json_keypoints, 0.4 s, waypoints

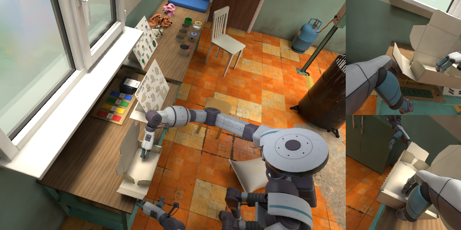R 824 -76 28, -1 -4 -100, 5 100 -4, 52, tips 21 22 153, 30 94 155, 6 94 154. L 700 207 36, 18 -71 -68, -97 -23 -2, 93, tips 21 -1 153, 30 -115 154, 5 -114 154. Base. Camera 629 639 1328, 8 -64 -77, -95 -27 13
{"right": {"points": [825.3, -71.7, 148.1, 822.7, -112.0, 29.6, 826.1, -40.2, 26.9], "thumb": [21.2, 21.6, 153.4], "index": [29.8, 93.9, 154.5], "middle": [5.9, 93.9, 154.3]}, "left": {"points": [677.6, 292.1, 118.1, 644.8, 194.2, 34.9, 754.7, 220.5, 37.3], "thumb": [21.4, -1.2, 153.1], "index": [29.8, -115.0, 154.4], "middle": [5.5, -114.3, 154.3]}, "base": [0.0, 0.0, 0.000]}

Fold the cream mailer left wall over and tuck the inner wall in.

{"right": {"points": [825.2, -66.7, 128.6, 822.9, -111.0, 11.6, 826.3, -40.7, 6.2], "thumb": [22.3, 28.6, 152.4], "index": [29.7, 105.7, 155.6], "middle": [6.0, 94.3, 153.8]}, "left": {"points": [690.8, 273.3, 128.0, 667.9, 173.7, 43.5, 775.6, 206.6, 50.8], "thumb": [21.4, -0.8, 153.1], "index": [33.2, -115.0, 154.5], "middle": [5.5, -114.5, 154.3]}}
